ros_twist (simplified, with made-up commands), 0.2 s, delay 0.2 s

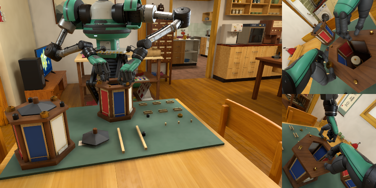R 364 126 213, 14 21 -97, 55 79 26, 15, tips 15 31 124, 24 62 125, 6 62 125, -10 40 66, -21 39 60. L 405 262 196, 2 2 -100, -82 57 0, 11, tips 23 -29 107, 18 -63 107, 7 -45 63, -11 -43 56, -22 -42 51. Base. Camera 1254 513 468, -92 -20 -34, -21 98 0

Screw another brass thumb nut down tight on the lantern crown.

right_twist: {linear: {x: 0.000, y: 0.000, z: 0.000}, angular: {x: 0.00, y: 0.00, z: 0.00}}
right_gripper: {position: 0.018}
right_thumb: {thumb_x: 0.000, thumb_y: -0.004, thumb_z: 0.005}
right_index: {index_x: 0.000, index_y: 0.000, index_z: 0.000}
right_middle: {middle_x: 0.000, middle_y: 0.000, middle_z: 0.000}
right_ring: {ring_x: 0.000, ring_y: 0.000, ring_z: 0.000}
right_little: {little_x: 0.000, little_y: 0.000, little_z: 0.000}
left_twist: {linear: {x: -0.005, y: -0.005, z: -0.012}, angular: {x: 0.00, y: 0.00, z: 0.00}}
left_gripper: {position: 0.000}
left_thumb: {thumb_x: -0.006, thumb_y: 0.000, thumb_z: -0.002}
left_index: {index_x: 0.000, index_y: 0.000, index_z: 0.000}
left_middle: {middle_x: 0.000, middle_y: 0.000, middle_z: 0.000}
left_ring: {ring_x: 0.000, ring_y: 0.000, ring_z: 0.000}
left_little: {little_x: 0.000, little_y: 0.000, little_z: 0.000}
cmd_vel: {linear: {x: 0.000, y: 0.000}, angular: {z: 0.00}}
